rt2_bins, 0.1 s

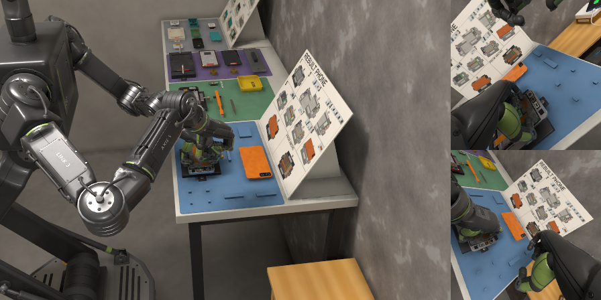R 474 -171 143, 0 0 -100, 86 51 0, 25, tips 17 19 107, 17 74 108, 6 43 74, -10 41 66, -22 40 59. L 445 -46 26, 1 0 -100, -99 14 -1, 24, tips 17 -19 106, 17 -74 107, 6 -44 74, -10 -40 66, -21 -39 59. Base. Camera 372 -1207 868, 10 82 -56, 99 -13 -1

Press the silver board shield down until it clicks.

0 128 128 128 128 128 128 189 128 128 128 128 128 128 128 128 128 128 128 128 128 128 128 128 128 126 128 128 128 190 128 128 128 128 128 128 128 128 128 128 128 128 128 128 128 128 128 128
